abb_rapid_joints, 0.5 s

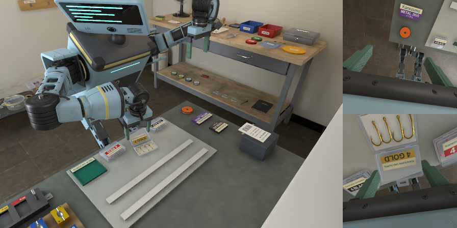R joints 128 39 -95 117 101 -86 89, 422 -140 48, -13 3 -99, -21 -98 0, 87. L joints 154 45 -80 103 121 -114 66, 429 227 317, 0 0 -100, 0 -100 0, 110. Torso joints 316. Base. Camera 1045 -602 687, -56 60 -57, 72 69 2
T_ROB_R: MoveAbsJ [128.3,39.2,-95.4,117.1,100.7,-86.3,89.5], vmax, fine, tool0;
T_ROB_R: g_MoveTo 87.2;
T_ROB_L: MoveAbsJ [153.9,45.3,-80.3,102.8,120.6,-114.3,66.2], vmax, fine, tool0;
T_ROB_L: g_MoveTo 110.0;
Set_torso [316.4];
Set_base [0.0,0.0,0.0];

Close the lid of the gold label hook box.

T_ROB_R: MoveAbsJ [121.1,31.9,-93.3,84.9,129.1,-103.2,68.7], vmax, fine, tool0;
T_ROB_R: g_MoveTo 82.4;
T_ROB_L: MoveAbsJ [153.8,45.4,-80.3,103.0,120.6,-114.2,66.3], vmax, fine, tool0;
Set_torso [317.3];
Set_base [-0.1,0.0,0.0];
